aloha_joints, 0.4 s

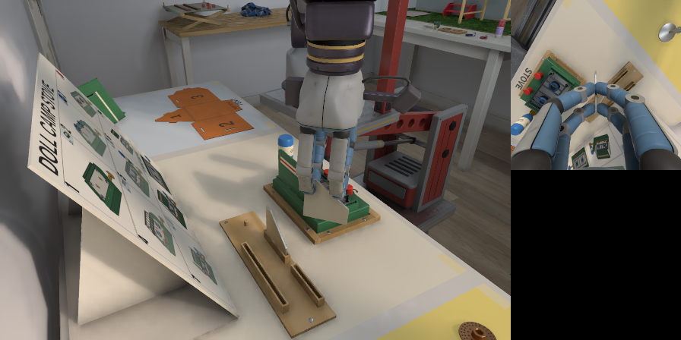R joints -50 35 88 0 57 15, 700 472 132, 0 0 -100, 81 58 0, 0, tips 18 -7 146, 18 6 146, -18 8 146, -18 -8 146. Torso joints 329. Base. Camera 985 760 393, -46 -73 -51, -84 55 -4
[-0.878, 0.612, 1.530, -0.004, 1.000, 0.258, 0.00, 0.018, -0.007, 0.146, 0.018, 0.006, 0.146, -0.018, 0.008, 0.146, -0.018, -0.008, 0.146, 0.329, 0.000, 0.000, 0.000]

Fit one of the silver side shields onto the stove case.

[-0.926, 0.494, 1.783, -0.002, 0.870, -0.421, 0.00, 0.018, -0.005, 0.145, 0.018, 0.001, 0.145, -0.018, 0.003, 0.144, -0.018, -0.003, 0.144, 0.329, 0.000, 0.000, 0.000]
